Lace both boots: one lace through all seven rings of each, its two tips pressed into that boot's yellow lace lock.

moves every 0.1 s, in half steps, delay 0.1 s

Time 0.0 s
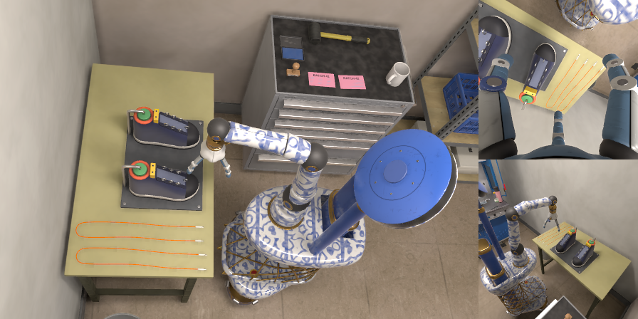C561 R540893452499600500497500400142t500418647i571541647m429541647e620837437

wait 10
Rt500506500i495497500m505497500
Rt500512500i490494500m510494500
Rt500511500i490494500m510494500
Rt500509499i491495499m509495499
Rt500506500i491495500m509495500
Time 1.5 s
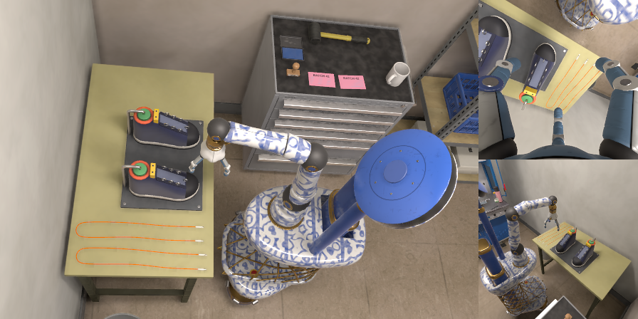C561 R540893452499600500497500400124t500430647i561535647m439535647e620837437

Rt500505500i490495500m510495500
Rt500506500i490494500m510494500
Rt500507500i490494500m510494500
Rt500508500i490494500m510494500
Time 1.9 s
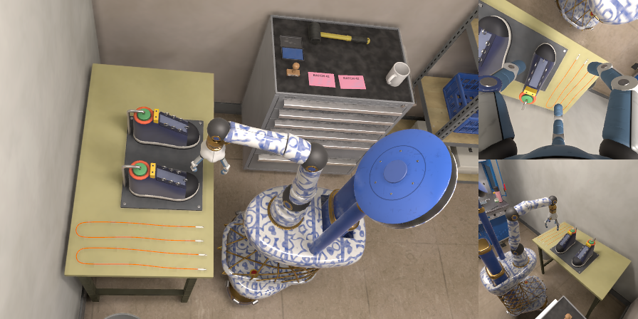C561 R540893452499600500497500400101t500437647i549529647m451529647e620837437

Rt500508500i490494499m510494499
Rt500508500i490494496m510494496
Rt500508500i490494491m510494491
Rt500509500i489494487m511494487
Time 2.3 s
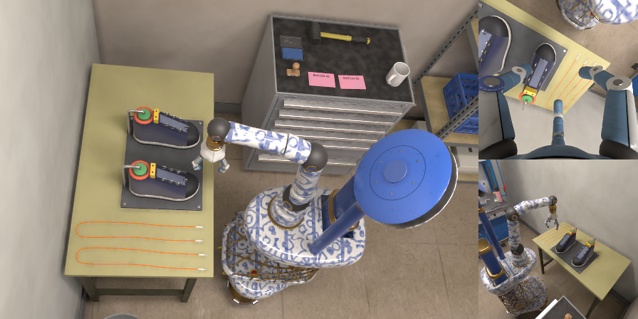C561 R540893452499600500497500400076t500447647i537521644m463521644e620837437

Rt500510497i490494490m510494490
Rt500512492i490494494m510494494
Rt500512489i491495498m509495498
Rt500512489i491495499m509495499
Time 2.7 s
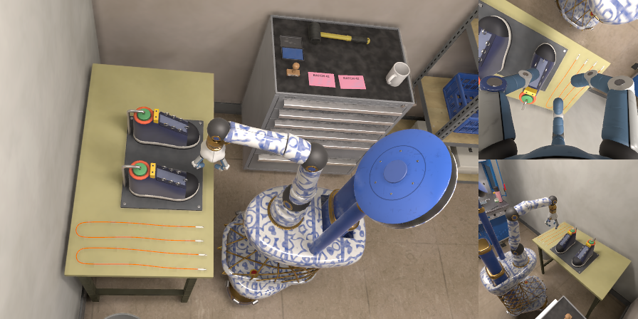C561 R540893452499600500497500400047t500461642i524514633m476514633e620837437

Rt500510493i495497500m505497500
Rt500508497i496497500m504497500
Rt500506499i497498500m503498500
Rt500505500
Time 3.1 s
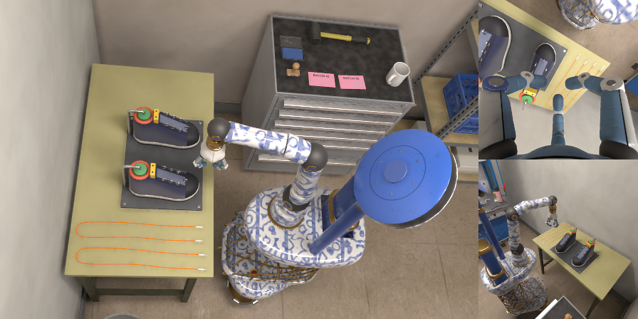C561 R540893452499600500497500400028t500473633i517510633m483510633e620837437

Rt500504500
Rt500506500
Rt500506500
Rt500502498i497498498m503498498
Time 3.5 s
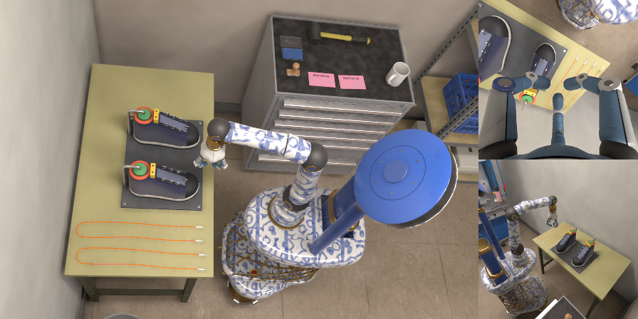C561 R540893452499600500497500400021t500479633i516509633m484509633e620837437

Rt500504497i492496496m508496496
Rt500501500i500501500m500501500
hold
Ri504502502m496502502
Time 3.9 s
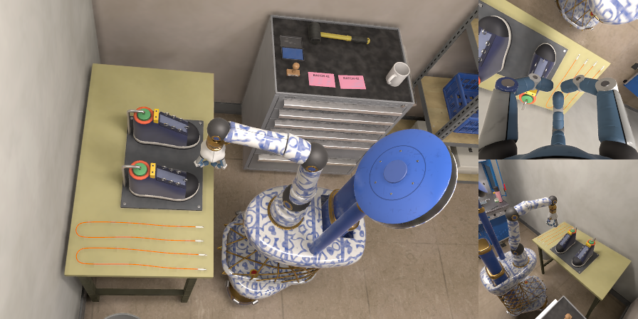C561 R540893452499600500497500400014t500483631i512507631m488507631e620837437

hold
hold
B504500500
B512501500
B522501500
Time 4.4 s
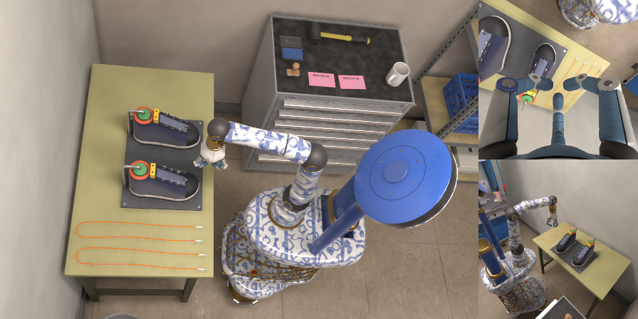C561 R540893452499600500497500400018t500483633i515508632m485508632e619837437

B529501500
B531501500
B526501500
B516501500
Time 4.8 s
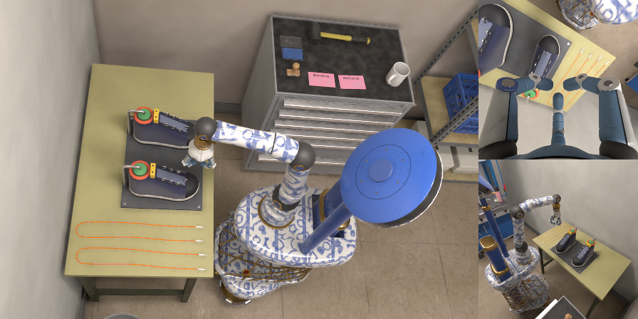C561 R528893452499600500497500400018t500483633i515508632m485508632e608837437

hold
hold
hold
hold
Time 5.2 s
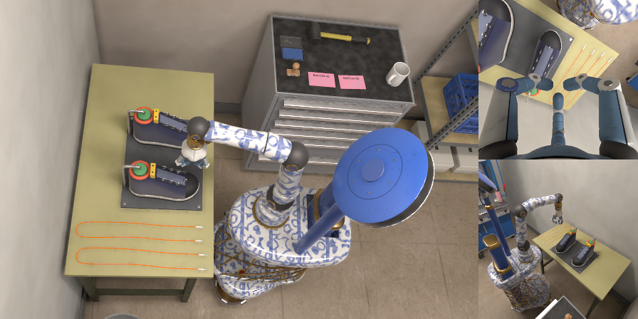C561 R524893452499600500497500400018t500483633i515508632m485508632e604837437

hold
hold
R487510495500506500500
R471524489500516503500
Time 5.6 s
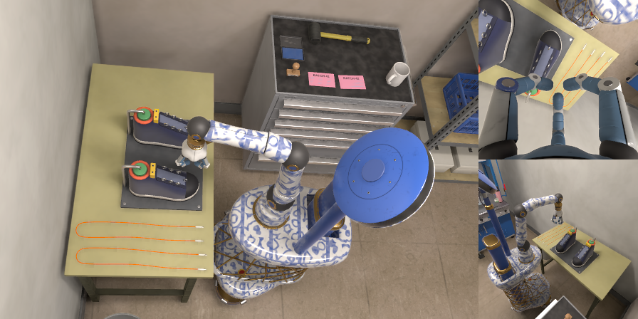C561 R524893452499600500497500400018t500483633i515508632m485508632e604837437

R447544481500528503500
R430558472498536504500
R416568468498542507500
R411572465498548507500
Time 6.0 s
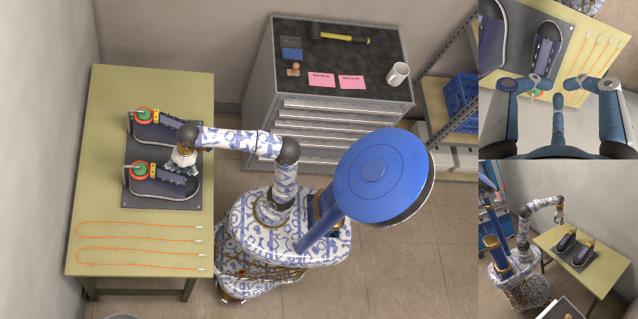C561 R513902448498600500478499402018t500483633i515508632m485508632e595839443

R410574464498548507500
R410576464498548507500
R410576464497548508500
R410574464497548508500
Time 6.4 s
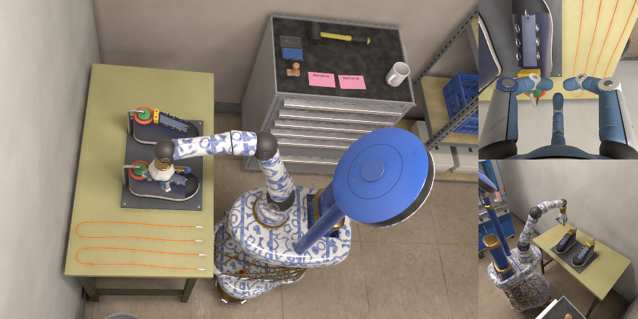C561 R494918440494600500445497416018t500483633i515508632m485508632e577846449

R408574465495548507500
R408576465494548508500
R409576466494548508500
R411574465494548508500
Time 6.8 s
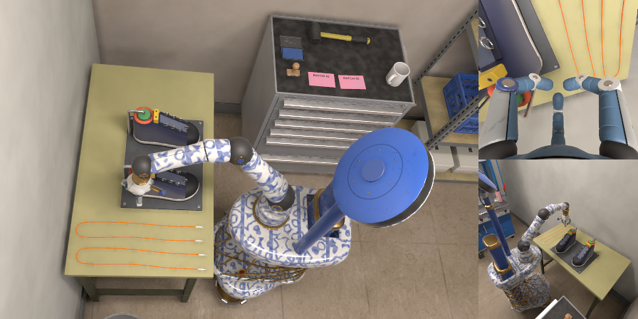C561 R474934432491600500419492442018t500483633i515508632m485508632e558858447

R409574466495548507500
R409576466495546507500
R414576468494544508500
R422576471494542508500
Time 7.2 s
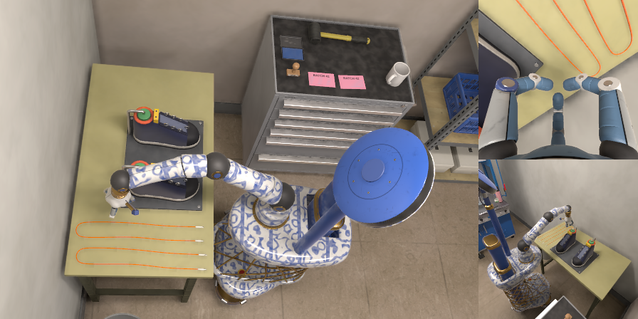C561 R454951425487599500404487474018t500483633i515508632m485508632e541877439

R443576479495532507500
R462572486497520506500
R482552495
R492534500
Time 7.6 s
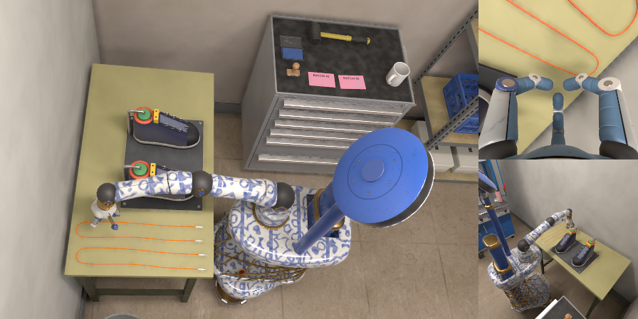C561 R441967420484599500401484498018t500483633i515508632m485508632e532899432

R499516501
R500504500
hold
hold
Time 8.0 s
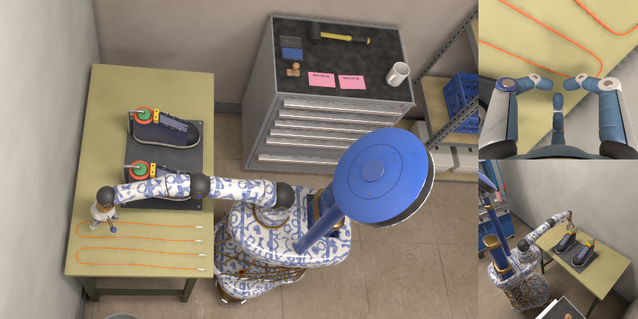C561 R440972420483598500402483498018t500483633i515508632m485508632e531901432

hold
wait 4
Rt500508507
Rt500514501
Rt500520491
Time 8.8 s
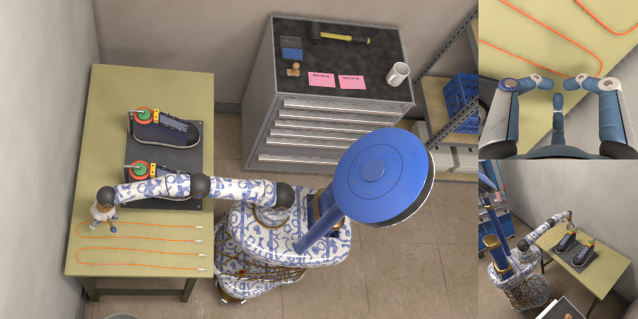C561 R440972419483598500402483498016t500486637i515508632m485508632e531901432

Rt500522486
Rt500521484
Rt500518482
Rt500516481
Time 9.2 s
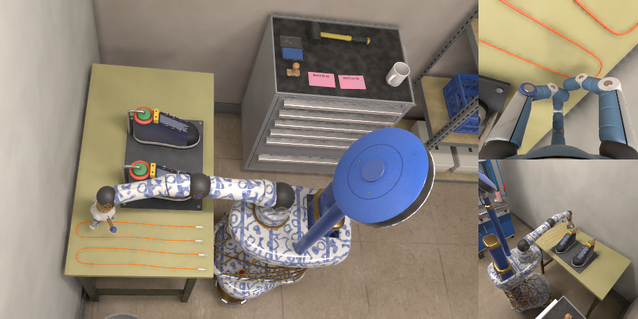C561 R440972419483598500402483498015t500513621i515508632m485508632e531901432

Rt500513484
Rt500508490
hold
hold
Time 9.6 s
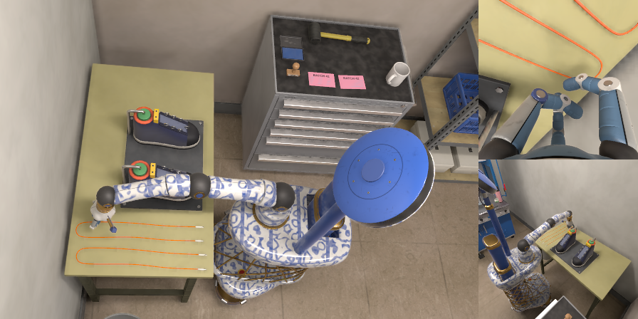C561 R440972419483598500402483498025t500528603i515508632m485508632e531901432

R503508500t500500498
R504516499t500500499
R507526499500498500500
R510534499500496500500t500500501
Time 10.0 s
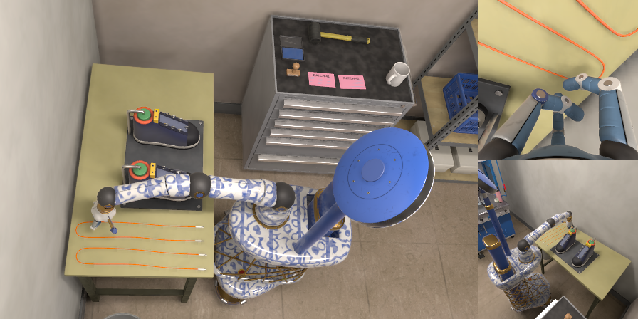C561 R441974419483598500402483498025t500528600i515508632m485508632e531900432

R510534499t500500502
R507530499500498500500t500500501
R503524500t500499498
R501518501
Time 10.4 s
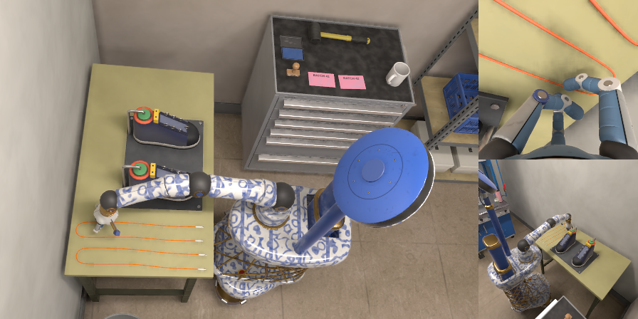C561 R442982419483598499402483496025t500528602i515508632m485508632e531900433

R501510501t500499497
R500506500t500500499
hold
hold
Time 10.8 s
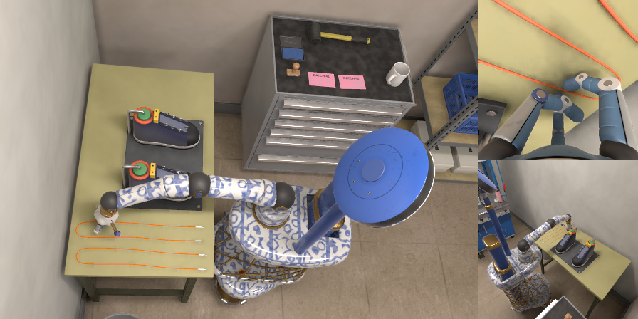C561 R442984419483598499402483496025t500527599i515508632m485508632e531901433

Rt500500501
Rt500500502
Rt500501502
R500502500
R500504500t500500498
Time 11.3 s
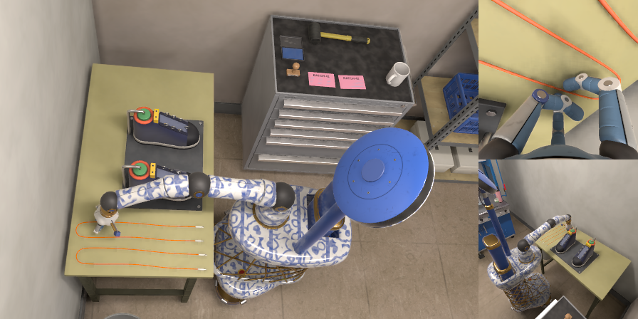C561 R442984419483598499402483496025t500528601i515508632m485508632e531901433

R500504500
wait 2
R500502503
R498500504t500500501
hold
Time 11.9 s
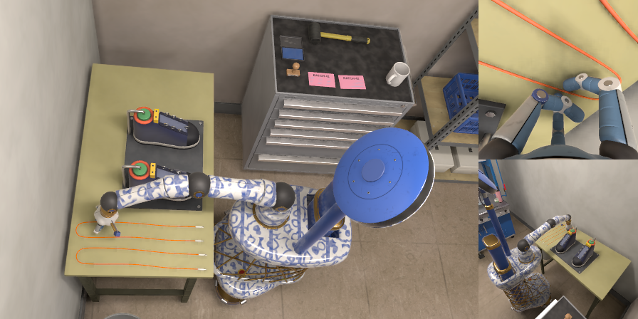C561 R442984419482598499402482496025t500528599i515508632m485508632e531902433

R499500501t500500502
Rt500500502
hold
Rt500500498i494497501m506497501
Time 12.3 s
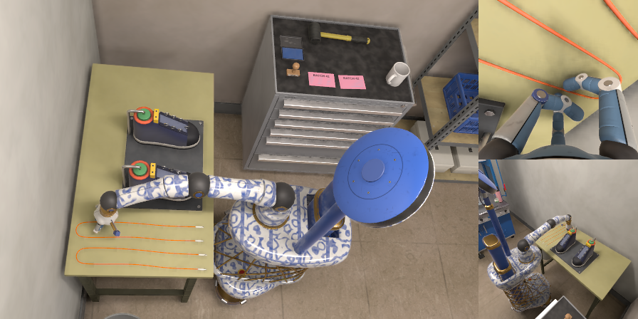C561 R442984420483598499402483496025t500528601i515508632m485508632e531902433

hold
hold
Ri494497501m506497501
Ri494497501m505497501
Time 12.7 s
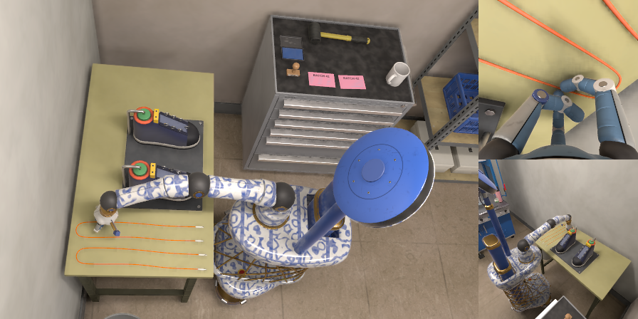C561 R442984420482598499402482496017t500528599i510506633m490506633e531902433

Rt500500501i495496501m505496501
Ri494496500m506496500
Rt500500502i494496498m506496498
hold
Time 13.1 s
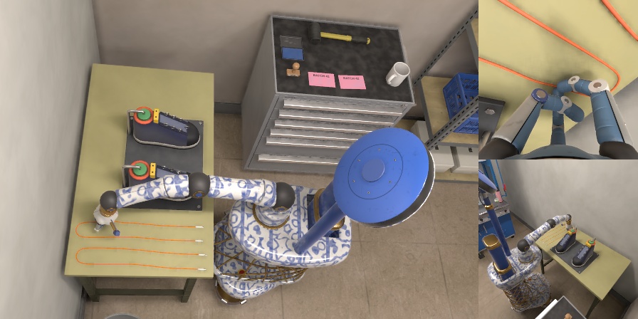C561 R442983420482598499402482496012t500528600i506503634m494503634e531902433

hold
hold
R503502500t500499497
R503494500m506497498
R501480501t500500499
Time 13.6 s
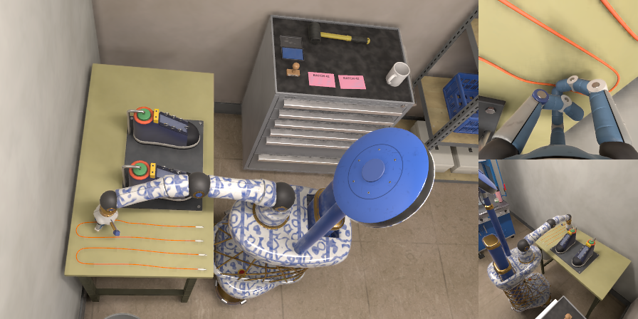C561 R442983420482598499402482496010t500528600i506501635m494501635e531902433

R500470500i494498497
R500472500
R500482500t500500501
R500490500t500500502
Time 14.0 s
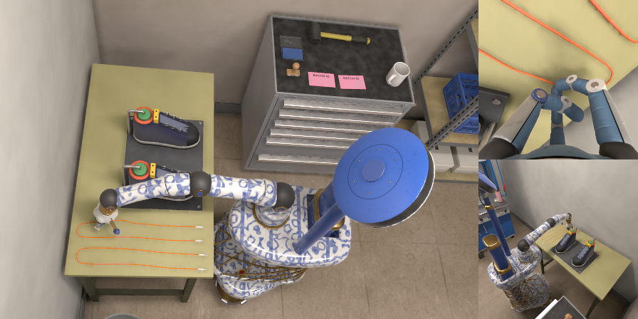C561 R442979420483598499402482496010t500528599i507500636m495500636e531899433

hold
hold
Rt500500498
hold
R503494500
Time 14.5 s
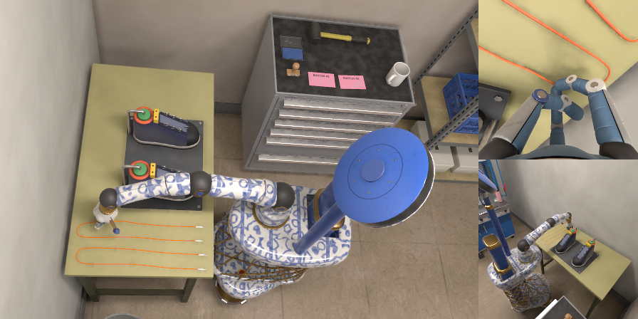C561 R442977420483598499402483496010t500528601i506499636m495500636e532899433

R504486499
R509474498500498503500
R514464498t500500501e515456513
R519452497500498503500
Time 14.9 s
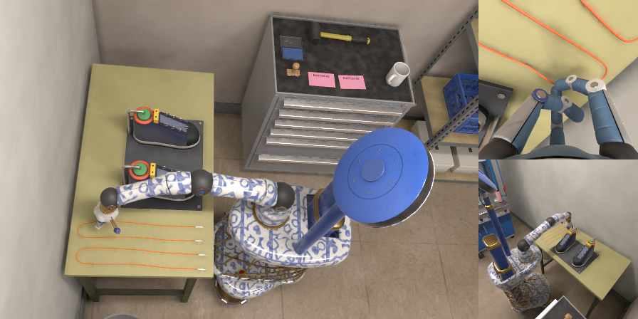C561 R443974419482598499402482495010t500528599i506499636m495500636e533895433

R523444495500496506500t500500502
R529432496500496506500
R534422496498496507500
R540414493498496510500t500500498
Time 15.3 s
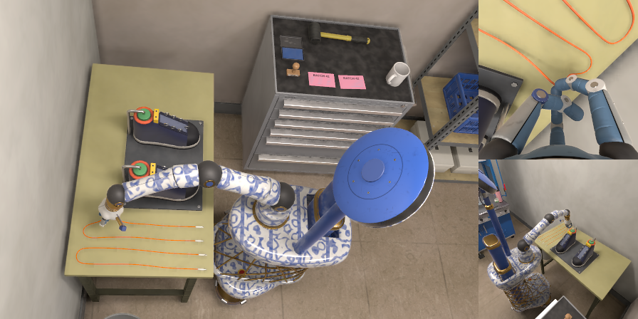C561 R448962419478598499403478493010t500528601i506499636m495500636e539881436

R544404495500496511500
R548400496500496511500
R550398495498496513500
R553398495497496514500
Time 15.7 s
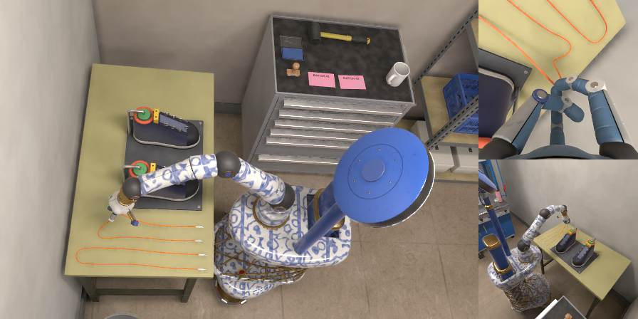C561 R457942417469595497405469491010t500528599i506499636m495500636e553862438

R554400497498496515500t500500501
R555400498499498517500
R555400498498498518500t500500502
R555400498496498517500
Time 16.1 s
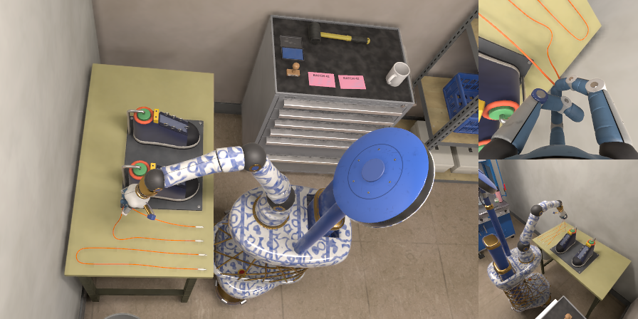C561 R469920417457590495411457489010t500528600i506499636m495500636e573847439

R554400499496498517500
R554402499498498518500t500500498
R555402498498498518500
R554400499496498520500
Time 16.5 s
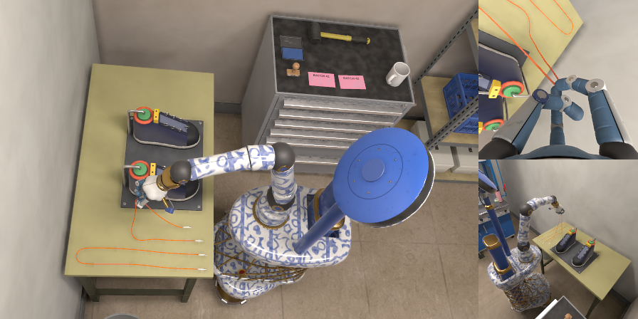C561 R481898416444583492418444489010t500528601i506499636m495500636e595839436

R552400501496498520500
R551400499496498520500
R551402499498498521500t500500501
R548400499498498521500
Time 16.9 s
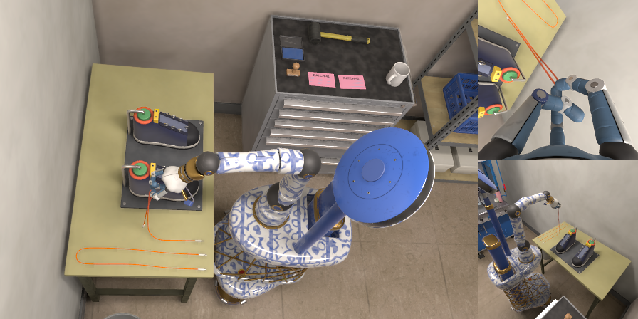C561 R493875416432573489428431489010t500528599i506499636m495500636e615837430

R545398499496498520500t500500502
R541398500496500520500
R538396503496500520500
R535398500498498518500t500500498e526508490
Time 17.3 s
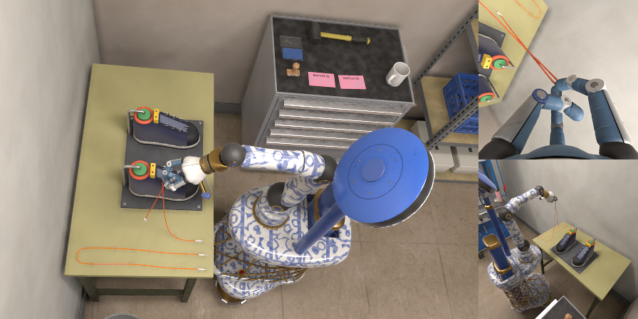C561 R503853416421561487440420490010t500528601i506499636m495500636e629839427

R530400500496498517500
R524406500498500515500
R520416501498500513500
R517428501497500511500
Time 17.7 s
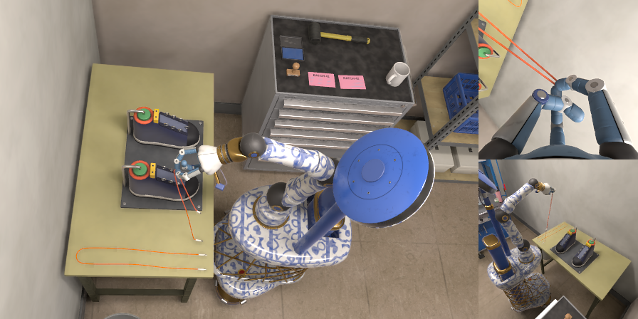C561 R510830415415550485451413491010t500528599i506499636m495499636e633840426

R514438501498498510500t500500501
R510448502500498508500
R507460502498500507500t500500502
R506472500498500507500t500500502
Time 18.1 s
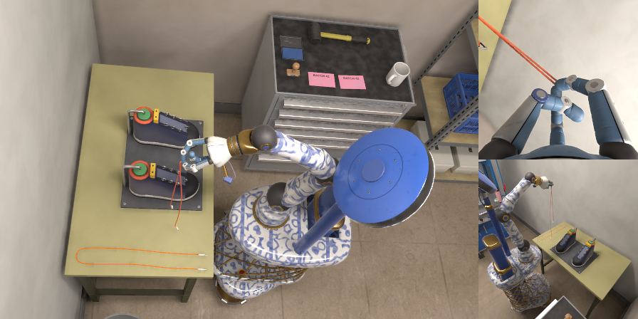C561 R513816416411544484457410492010t500528600i506499636m495499636e632839427

R504480499
Rt500500498
hold
R500500500
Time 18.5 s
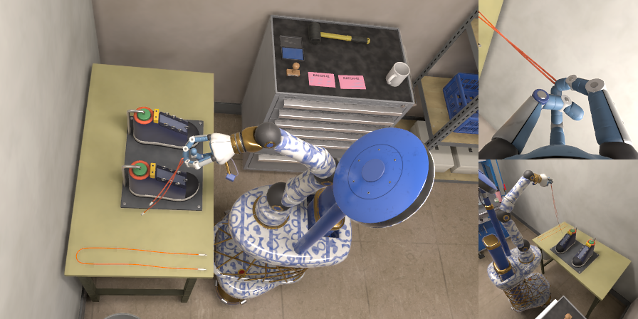C561 R514812416410541484460409492010t500528601i506499636m495499636e631839427

hold
hold
Rt500500501
hold
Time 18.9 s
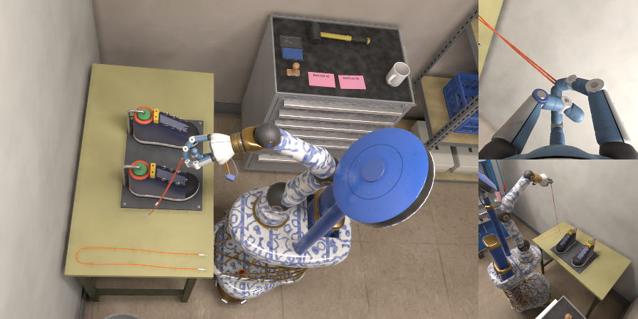C561 R514812416410541484460409493010t500528599i506499636m495499636e631839427

Rt500500502
Rt500500502
hold
Rt500500498
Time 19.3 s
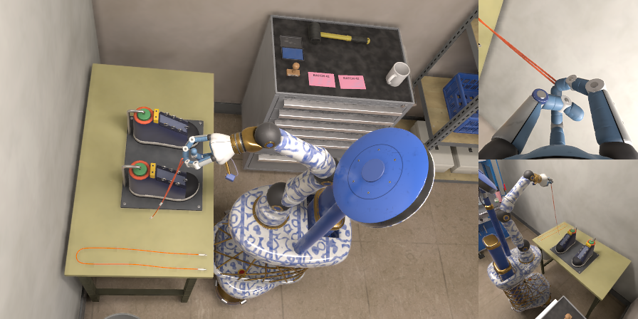C561 R514812416410541484460409493010t500528601i506499636m495499636e631839427

hold
hold
hold
hold
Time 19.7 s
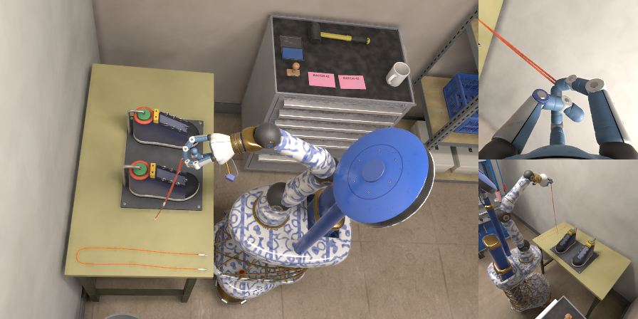C561 R514812416410541484460409493010t500528599i506499636m495499636e631839427

Rt500500501
hold
Rt500500502
Rt500500502
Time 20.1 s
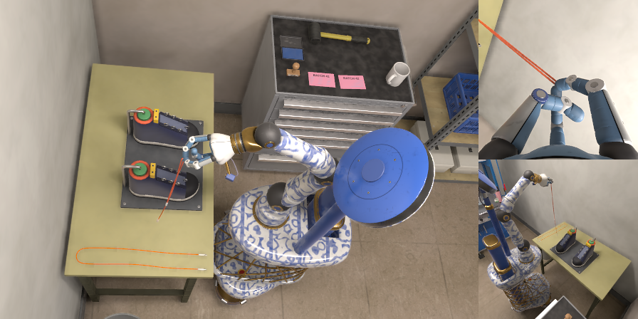C561 R514812416410541484460409493010t500528600i506499636m495499636e631839427

hold
Rt500500498
hold
hold
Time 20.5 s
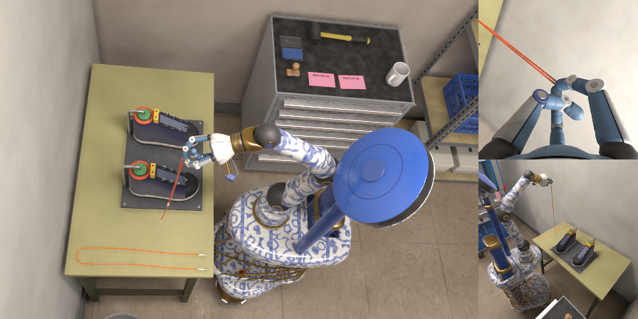C561 R514812416410541484460409493010t500528601i506499636m495499636e631839427

hold
hold
Rt500500501
hold
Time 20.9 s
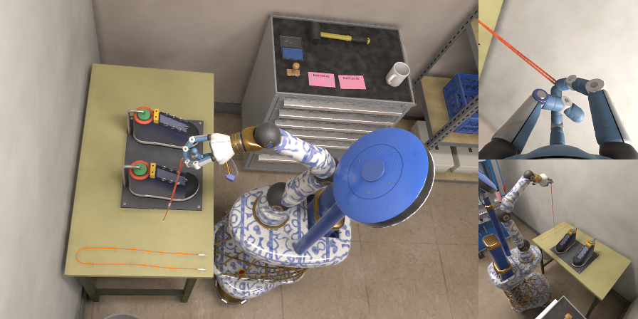C561 R514812416410541484460409493010t500528599i506499636m495499636e631839427

Rt500500502
Rt500500502
Rt500500501
Rt500500498
